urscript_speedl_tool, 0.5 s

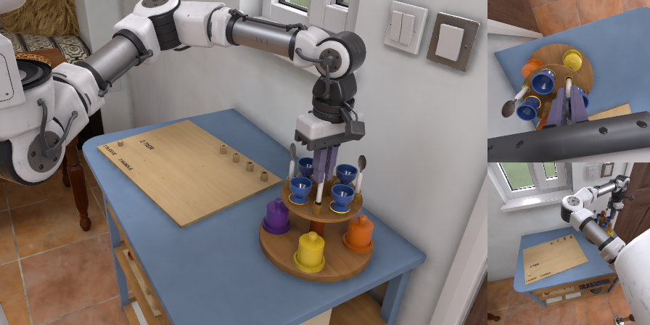R 160 426 677, 0 100 0, -88 0 -47, 8. Base. Camera 644, 2 51 86, 100 -3 0

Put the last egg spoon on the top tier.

speedl(in_tool([0.000, 0.000, 0.022, 0.00, 0.00, -0.07]), a=5)
rq_move(254)
set_base([0.000, 0.000, 0.000])
